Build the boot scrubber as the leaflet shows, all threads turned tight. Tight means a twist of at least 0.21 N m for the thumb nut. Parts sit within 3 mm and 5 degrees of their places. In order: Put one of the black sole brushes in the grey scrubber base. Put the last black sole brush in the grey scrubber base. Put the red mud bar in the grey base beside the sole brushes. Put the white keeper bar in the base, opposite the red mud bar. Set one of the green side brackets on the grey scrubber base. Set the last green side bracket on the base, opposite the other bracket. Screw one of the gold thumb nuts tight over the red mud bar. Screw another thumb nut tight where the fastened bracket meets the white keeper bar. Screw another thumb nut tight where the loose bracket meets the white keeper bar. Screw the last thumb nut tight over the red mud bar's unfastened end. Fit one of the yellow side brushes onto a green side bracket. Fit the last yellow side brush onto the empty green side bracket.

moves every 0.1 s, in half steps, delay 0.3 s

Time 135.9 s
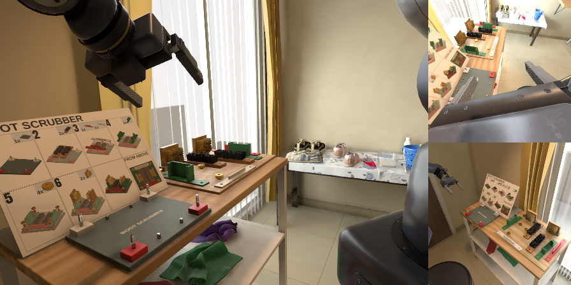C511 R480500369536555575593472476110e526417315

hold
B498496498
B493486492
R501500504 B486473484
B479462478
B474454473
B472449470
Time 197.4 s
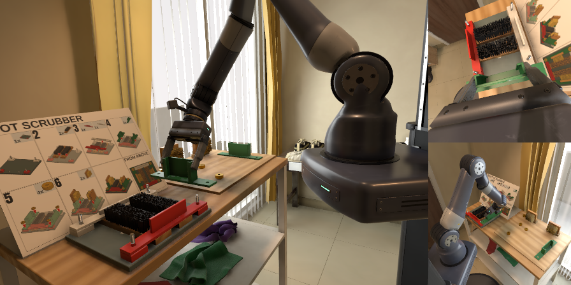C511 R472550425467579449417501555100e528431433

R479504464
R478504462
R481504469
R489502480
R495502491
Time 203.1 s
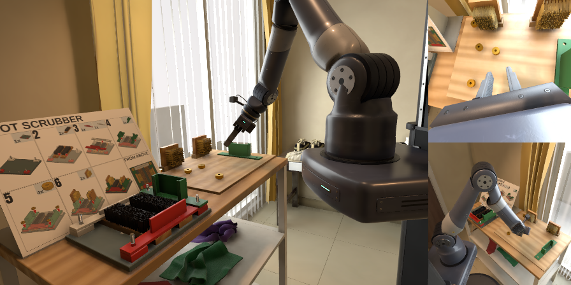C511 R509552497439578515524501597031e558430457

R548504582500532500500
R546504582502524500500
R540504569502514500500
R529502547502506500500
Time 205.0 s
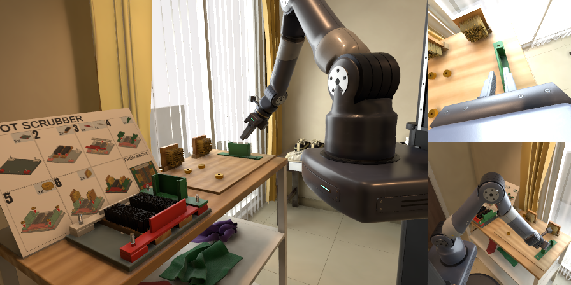C511 R528554530449577538560500580019e566436466

R471542518
R482528513
R491512507
hold
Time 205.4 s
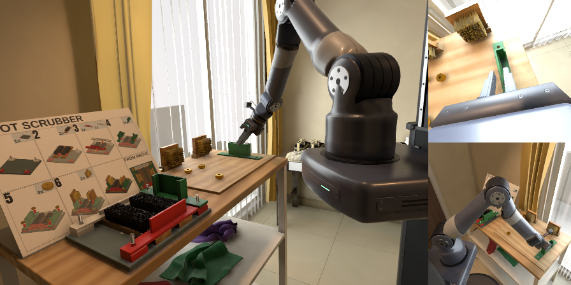C511 R523562534449577538560500580019e563443472

hold
R500498498500500500481
hold
R500498500
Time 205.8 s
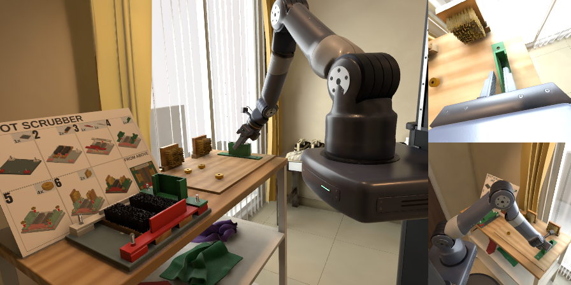C511 R520566536449577538560500580019e560447474

hold
hold
hold
hold
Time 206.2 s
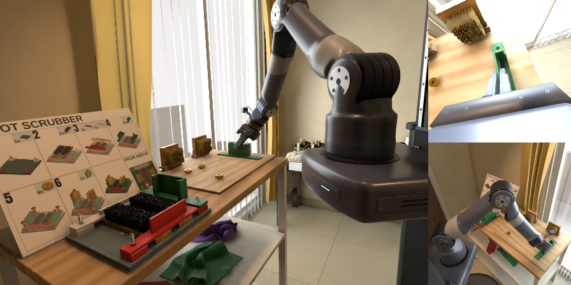C511 R520566536449577538560500580005e560447474

hold
R499480496502502500500
R496462489504502501500
R481448465502500500500
R467440438
R458436421
R454440416498498500500
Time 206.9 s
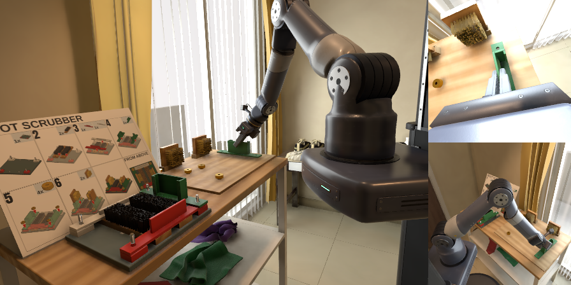C511 R519562535449577539560499580005e560444472

R453448414
R452454407498498498500
R452462404496498497500
R451468399496496497500
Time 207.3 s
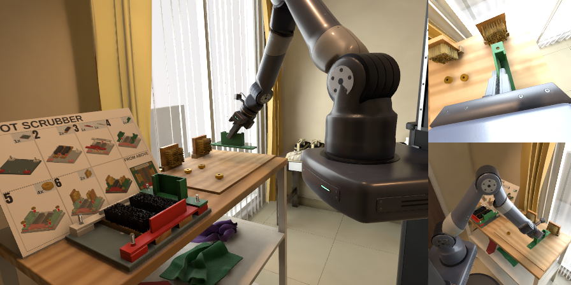C511 R511549520449577538560500580005e557431458

R455476402496496497500
R453480400496498497500
R453484398497500495500
R453486400
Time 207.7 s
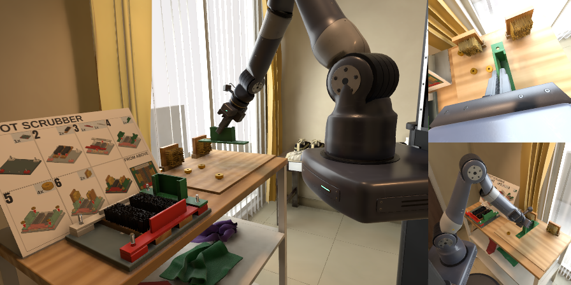C511 R501541500450579536559500581005e553422443

R453488400
R455490400500500498500
R455494398
R453494398502498500500
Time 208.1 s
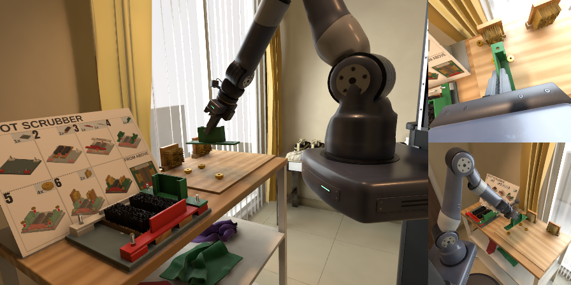C511 R489537475452581535559500581005e550417426

R453496400503498505500
R453498398
R455500398501498504500
R455500398501498506500
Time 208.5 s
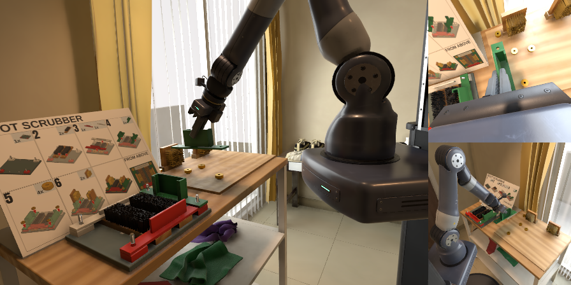C511 R479536454453581536558498581005e546416415

R455502398501498506500
R455504396501498504500
R457506398501498504500
R459510399
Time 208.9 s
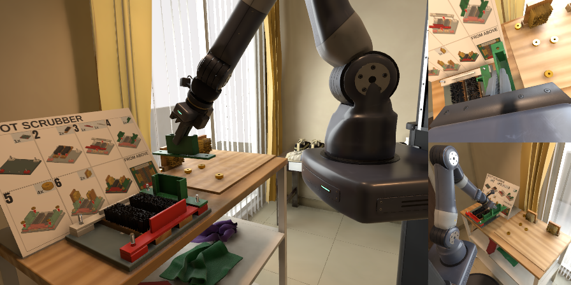C511 R470536434450578537558498582005e541417407

R459512397500498502500
R459514397
R463518401500498500500
R463520399
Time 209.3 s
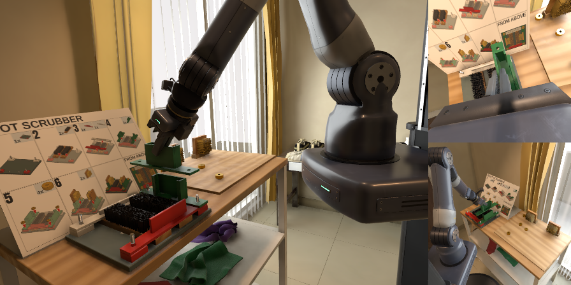C511 R459538409447576538557499582005e533422393

R463524397500498500500
R465528401
R468528408
R473526415
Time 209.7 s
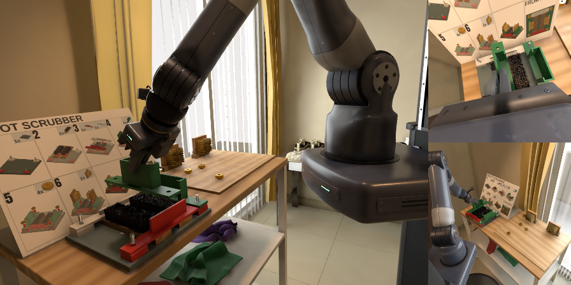C511 R451542390447576537557499582005e527428384

R480520434
R486512459
R495502483
hold
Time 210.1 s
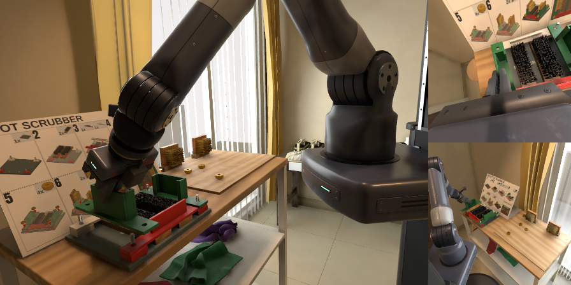C511 R444548369447576538556498583005e521437371

hold
hold
hold
hold
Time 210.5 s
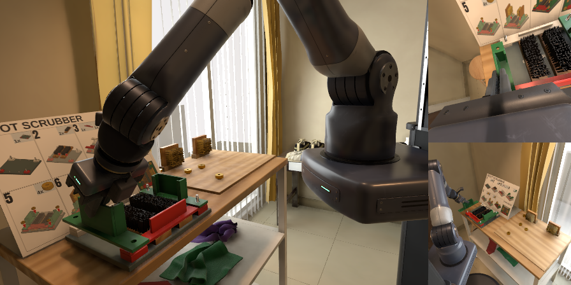C511 R442550363447576537556499583005e520440368

hold
R503496507
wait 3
R495498517
R488500537
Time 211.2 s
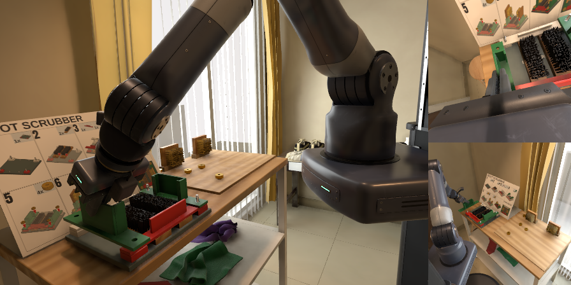C511 R442550364447576537556499583005e520440368

R484502550
R482502550
R486502540
R489500529500500500500
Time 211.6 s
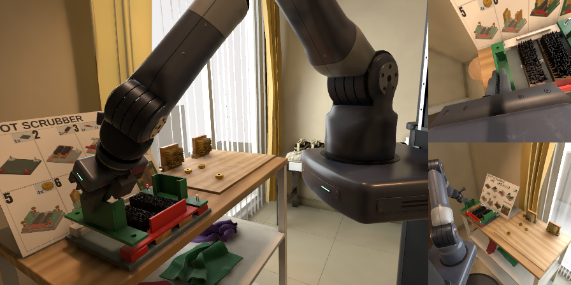C511 R440551369447576537556499583005e519440370

R496502516
R501504506
R502506500
R502506500
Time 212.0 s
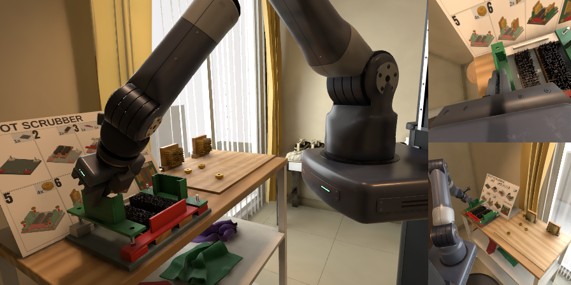C511 R437552377447576537556499583005e516441375

R502508502
R504508503
hold
R502500500
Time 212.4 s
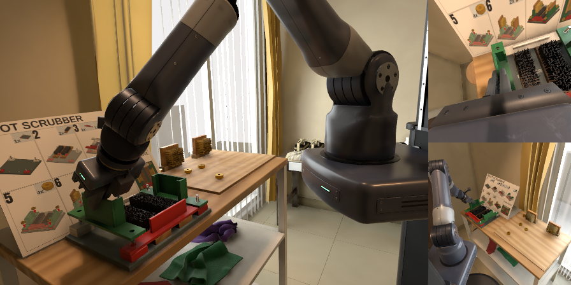C511 R437554377447576537556499583005e515442375

R502498502500500498500
hold
hold
R504504501
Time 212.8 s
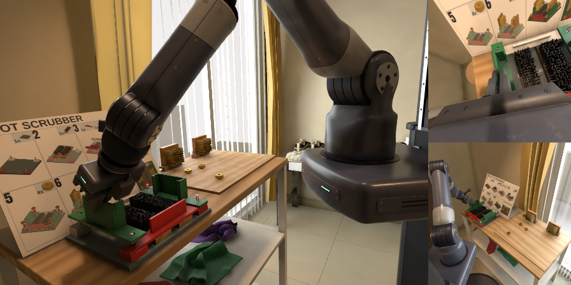C511 R437555377447577537556498583005e515443374

R504510501
R502514500
R502516500
R502512500
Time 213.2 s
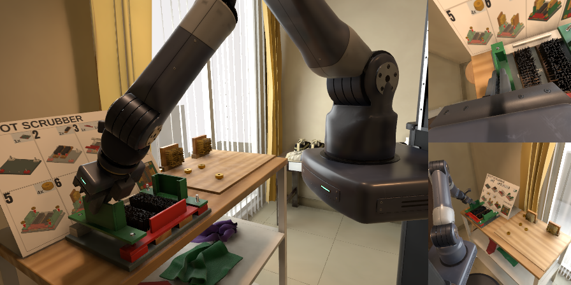C511 R437556377447577537556498583005e514443374

R504510501
R504512503
hold
hold
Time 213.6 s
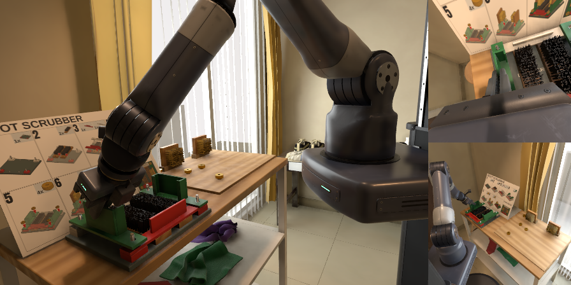C511 R437558376447577537556498583005e513445374

R502502502498500500500
R502492500
hold
R502494500
R504502503500500502500
R504506503
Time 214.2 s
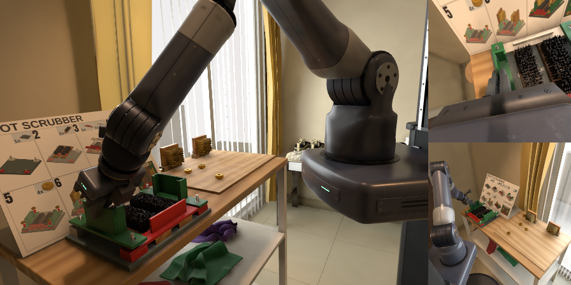C511 R437557376448577536556499583005e514444374

R502508500
R502510500
hold
hold
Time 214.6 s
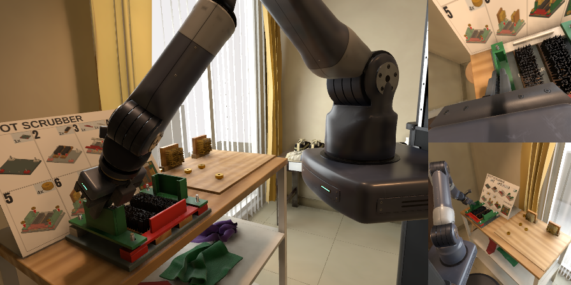C511 R437558376447577536556499583005e513444374

R502500502
R502492502
hold
R502496502
R502506502
R502512502
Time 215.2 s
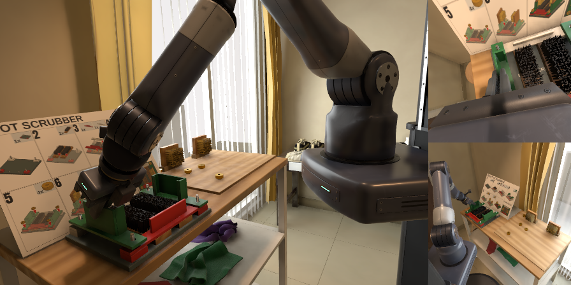C511 R437558376447577536556499583005e513444374

R502508500
hold
hold
R502498502
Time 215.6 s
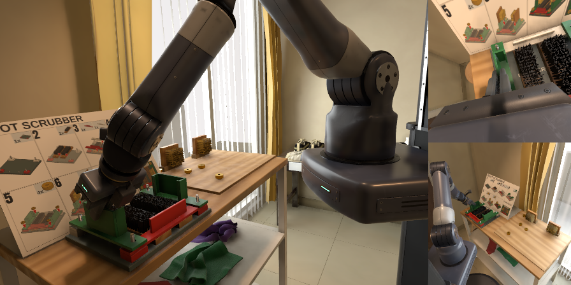C511 R437559377447577536556499583005e513445374

R502500502500500500511
hold
hold
hold
hold
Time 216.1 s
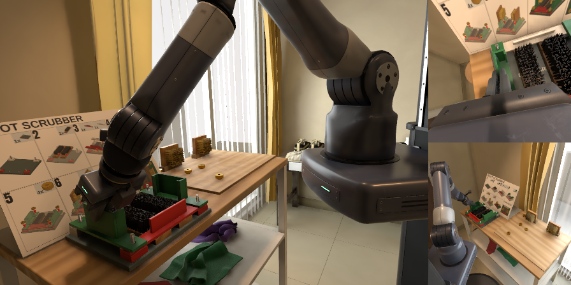C511 R437559377447577536556499583012e513445374

hold
R509486497
R520472491
R538454490498500498500
R553444500497504495505
R562452534493508491500
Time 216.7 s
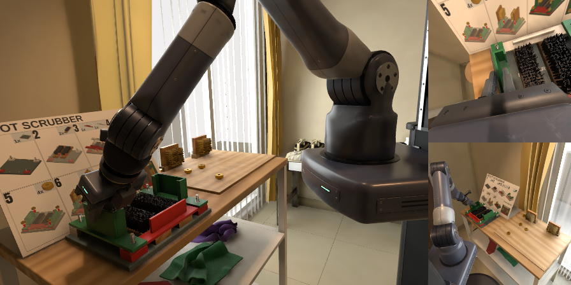C511 R437559376447577536556499583016e513445374

R564472573490510484506
R560488594487512482500
R558494598484514483503
R555496600486516484500
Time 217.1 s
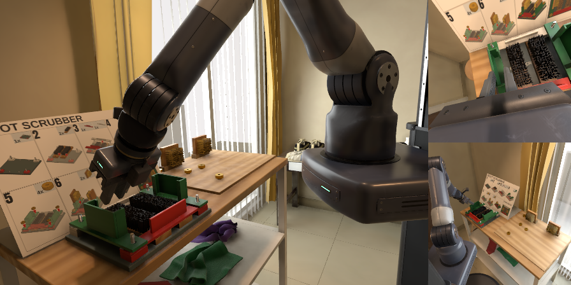C511 R449548380452580536559499581024e524431380

R555498600486514484504
R553500599484514483500
R553502601484514483504
R553504601486514484500
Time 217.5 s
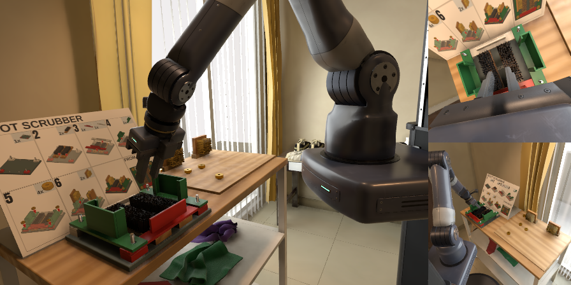C511 R461547400467589531567500574031e529425394

R551506599486514486503
R552514597486514486500
R552522597484514485503
R552528593484514485500
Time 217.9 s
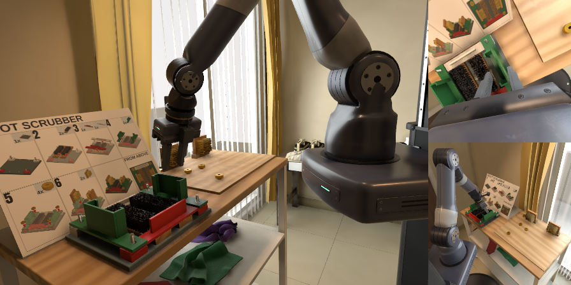C511 R473548422480595522574500567038e532422407

R555532590484514485503
R557536590484514487500
R557538588484512487500
R554536581487508490500
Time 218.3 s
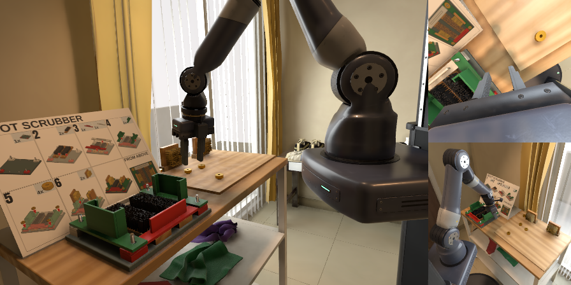C511 R483552439491599513580500560041e532424418

R551534577493506495500
R537526558
R523516536500502500500
R510506516500500500500
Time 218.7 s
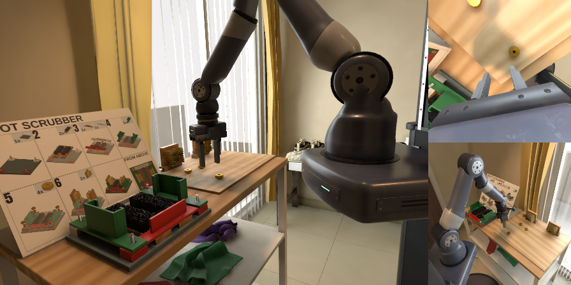C511 R495560458500600501585499552044e531429434

hold
hold
hold
hold
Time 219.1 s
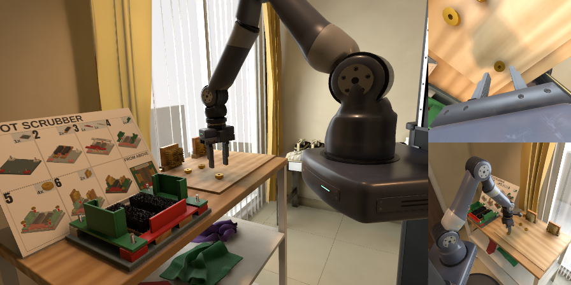C511 R500564467501600499586500551044e532432441

hold
R501500496
hold
R501500496
hold
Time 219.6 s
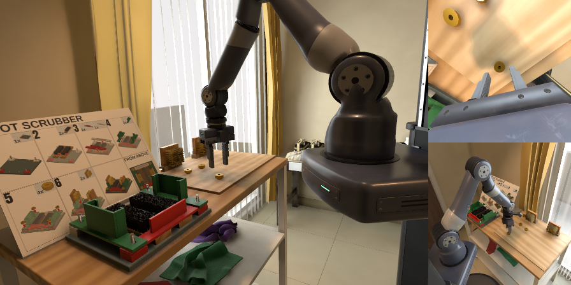C511 R500564467501600499586500551044e532432441

hold
R502510500
R502524500
R502538500
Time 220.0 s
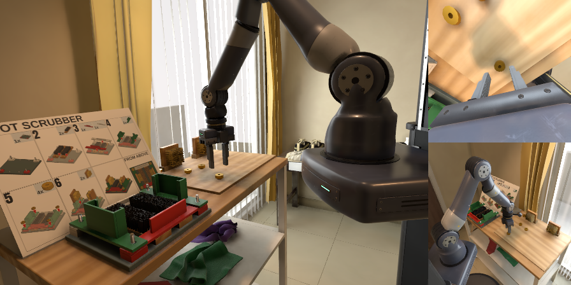C511 R500564466501600499586500551044e532432440

R502542500500500498500
R502538500
R500528500
R500514500
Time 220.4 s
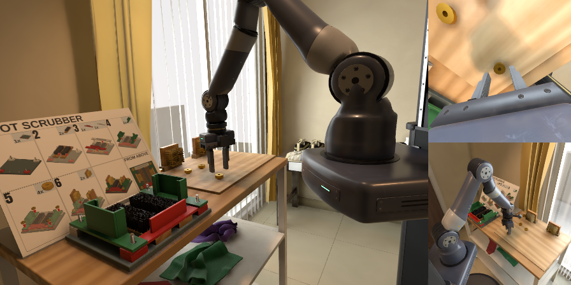C511 R500570466501600499586499551044e528437444

hold
R502500500500500500460
R502500500500500500460
R502500498500500500460
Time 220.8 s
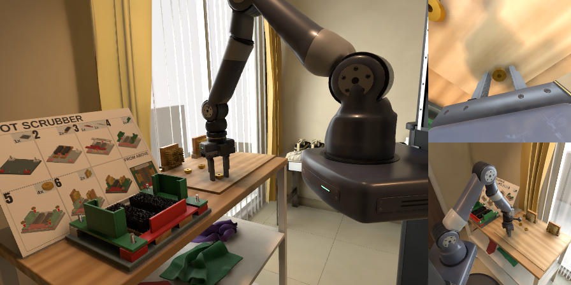C511 R500575466502600499586499551044e526440445

hold
hold
R500498500
hold
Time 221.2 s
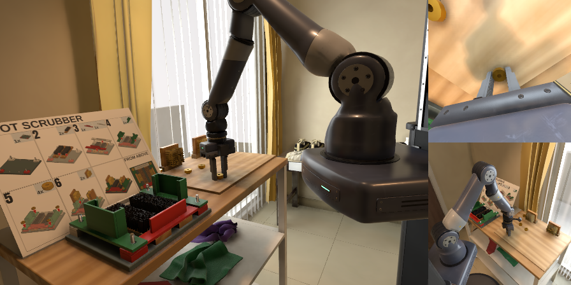C511 R500575466502600499586499551028e526440445

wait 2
R500486500
R501472496
R502454474
R500442447
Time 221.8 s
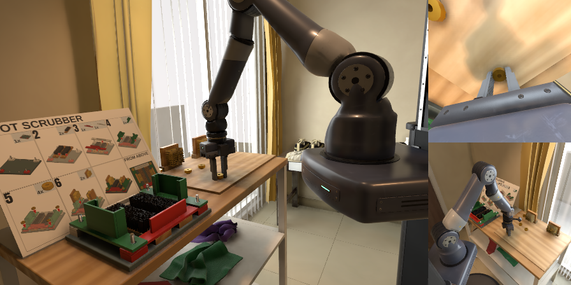C511 R500575466502600499586499551027e526440445

R496448422
R490464405
R488476395500502500500
R486480395
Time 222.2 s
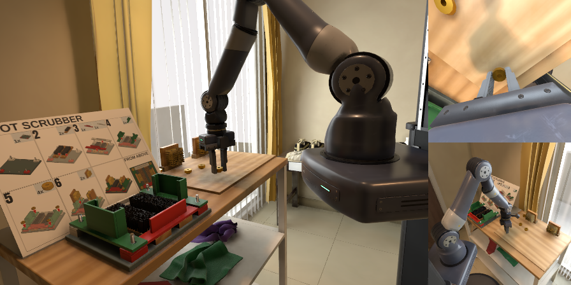C511 R500565459502600500586499551027e531430435

R484484394
R484486394
R484490396498502502500
R484494396
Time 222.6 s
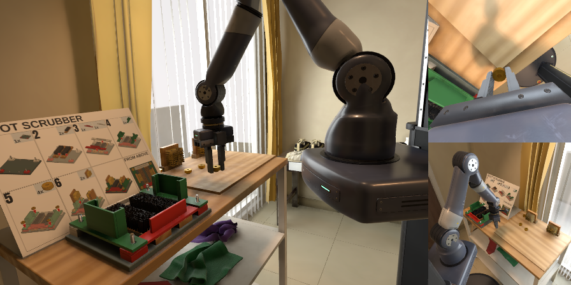C511 R497560437502600501586498550027e531425420

R483502400
R484508410
R488510435498500500500
R492510460
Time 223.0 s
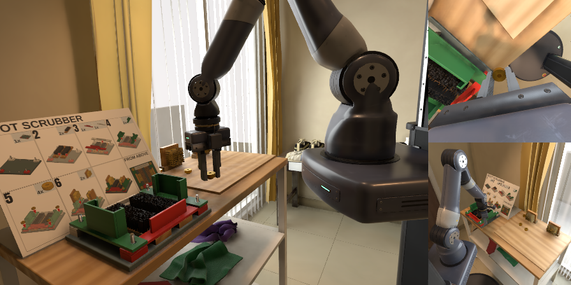C511 R494558417501600501587499550027e530424410

R497506481
hold
hold
hold
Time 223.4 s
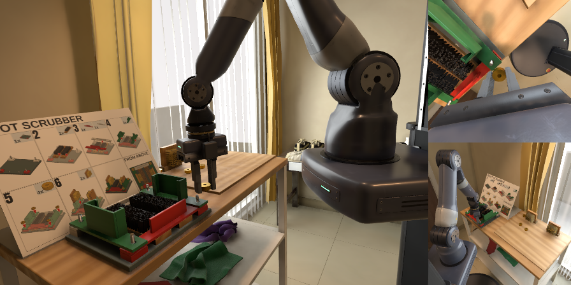C511 R491560403501600500587499550027e527425402

hold
hold
R499500504
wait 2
R502498500
